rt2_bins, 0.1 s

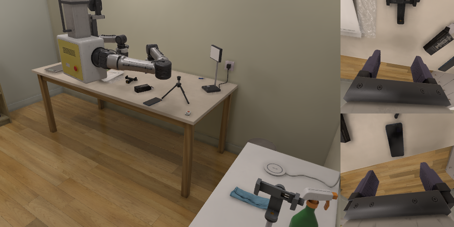R 369 -303 238, 0 0 -100, 7 -100 0, 94. L 451 146 228, 0 0 -100, 20 -98 0, 70. Base. Camera -894 -1598 840, 67 59 -46, 67 -74 2

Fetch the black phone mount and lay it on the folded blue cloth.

0 128 128 128 128 128 128 0 134 128 110 128 128 134 65 128 128 128
